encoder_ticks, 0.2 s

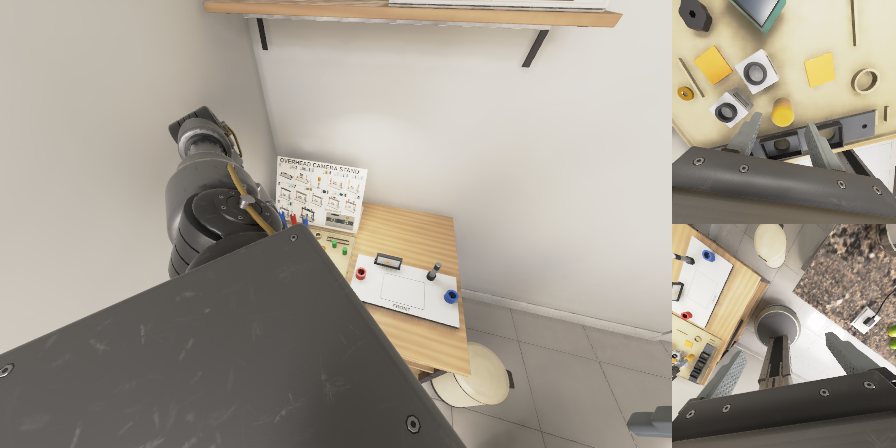R joints 128 28 -92 137 -74 35 -156, 350 -160 536, 0 0 -100, 0 -100 0, 110. L joints 55 87 -128 113 -19 -23 -68, 153 535 91, 0 0 -100, 22 -98 0, 60. Torso joints 921. Base. Head 58 49. Camera 90 67 834, 35 56 -75, 85 -53 0
3505,2362,1007,3605,1200,2441,270,110,2675,3035,589,3331,1837,1781,1277,60,921,0,0,2048,2705,2601

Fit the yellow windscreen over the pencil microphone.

3506,2362,1007,3606,1201,2441,271,110,2659,3025,581,3315,1865,1787,1270,60,921,0,0,2048,2704,2601
